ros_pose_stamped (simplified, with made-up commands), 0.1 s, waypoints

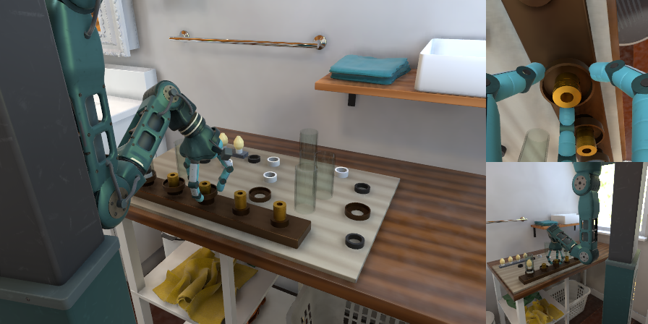R 332 -85 73, 0 0 -100, -45 89 0, 53, tips 0 -34 152, 30 17 152, -31 18 152. Base. Camera -407 -377 528, 87 23 -44, 23 -97 -4
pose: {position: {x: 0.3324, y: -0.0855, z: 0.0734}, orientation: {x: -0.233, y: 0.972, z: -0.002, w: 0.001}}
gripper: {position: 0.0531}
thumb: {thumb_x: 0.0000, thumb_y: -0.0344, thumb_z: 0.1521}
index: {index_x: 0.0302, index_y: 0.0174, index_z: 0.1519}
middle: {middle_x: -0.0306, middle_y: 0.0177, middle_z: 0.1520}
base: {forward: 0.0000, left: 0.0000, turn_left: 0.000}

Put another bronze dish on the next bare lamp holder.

pose: {position: {x: 0.3324, y: -0.0855, z: 0.0674}, orientation: {x: -0.233, y: 0.972, z: -0.002, w: 0.002}}
gripper: {position: 0.0573}
thumb: {thumb_x: 0.0000, thumb_y: -0.0374, thumb_z: 0.1522}
index: {index_x: 0.0320, index_y: 0.0189, index_z: 0.1520}
middle: {middle_x: -0.0326, middle_y: 0.0193, middle_z: 0.1521}
base: {forward: 0.0004, left: 0.0000, turn_left: 0.000}
